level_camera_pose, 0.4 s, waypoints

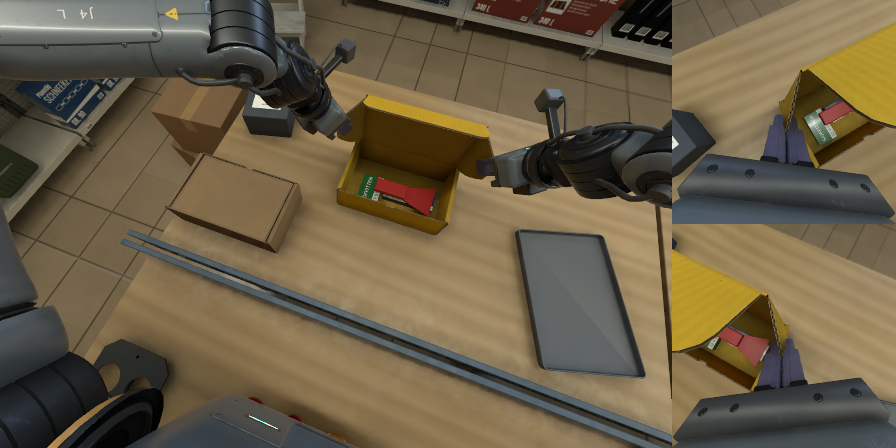R 293 435 290, -10 84 53, 96 -7 29, 6. L 15 437 390, 42 84 34, 54 7 -84, 6. Base. Camera 1466, 0 93 36, 100 0 0
R573609323490584553596493529006 L504609348542584534554507416006 B500500500

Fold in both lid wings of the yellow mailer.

R563610321516580558596499474000 L507611341524580555591502458000
